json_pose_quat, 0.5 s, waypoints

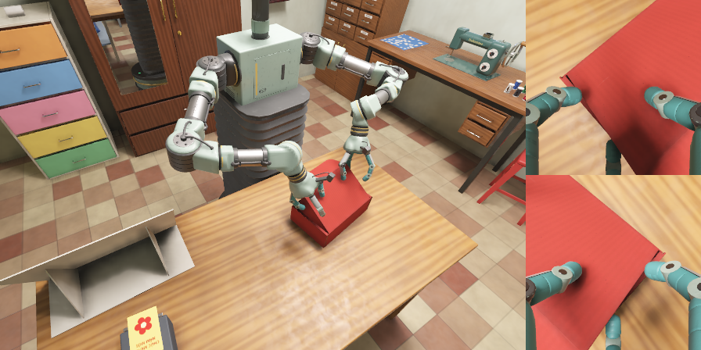R 537 -114 143, 27 37 -89, 35 -90 -27, 74, tips 0 -45 147, 39 22 147, -39 22 146. L 508 91 144, 35 -29 -89, -10 -96 27, 73, tips 0 44 147, 38 -23 147, -39 -22 147. Base. Camera 926 -585 876, -58 39 -71, 55 83 1
{"right": {"position": [0.537, -0.114, 0.143], "rotation": [0.167, -0.960, -0.151, -0.167], "gripper": 0.074, "thumb": [0.000, -0.045, 0.147], "index": [0.039, 0.022, 0.147], "middle": [-0.039, 0.022, 0.146]}, "left": {"position": [0.508, 0.091, 0.144], "rotation": [0.145, 0.971, -0.025, 0.186], "gripper": 0.073, "thumb": [0.000, 0.044, 0.147], "index": [0.038, -0.023, 0.147], "middle": [-0.039, -0.022, 0.147]}, "base": [0.000, 0.000, 0.000]}

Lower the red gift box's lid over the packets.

{"right": {"position": [0.531, -0.135, 0.192], "rotation": [0.123, -0.983, -0.055, -0.126], "gripper": 0.119, "thumb": [0.000, -0.068, 0.147], "index": [0.058, 0.033, 0.147], "middle": [-0.058, 0.033, 0.146]}, "left": {"rotation": [0.144, 0.972, -0.025, 0.186], "gripper": 0.072, "thumb": [0.000, 0.043, 0.146], "index": [0.039, -0.023, 0.147], "middle": [-0.038, -0.021, 0.147]}}
